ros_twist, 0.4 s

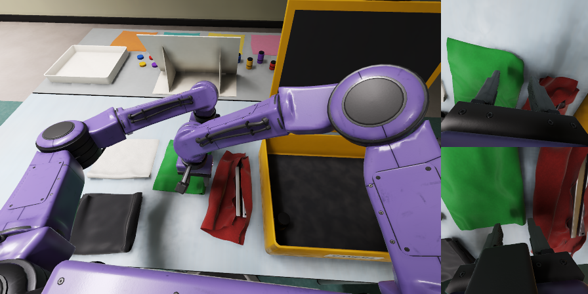R 392 109 69, 0 4 -100, 1 -100 -4, 49. L 553 105 70, 0 4 -100, 0 -100 -4, 54. Base. Head 6 54. Camera 123 7 642, 58 6 -81, 10 -100 0

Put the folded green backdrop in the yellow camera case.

right_twist: {linear: {x: -0.001, y: 0.003, z: -0.066}, angular: {x: 0.08, y: 0.01, z: 0.00}}
right_gripper: {position: 0.049}
left_twist: {linear: {x: -0.001, y: -0.001, z: -0.066}, angular: {x: 0.10, y: 0.00, z: -0.02}}
left_gripper: {position: 0.054}
cmd_vel: {linear: {x: 0.000, y: 0.000}, angular: {z: 0.000}}
head: {pan: 0.00, tilt: 0.00}
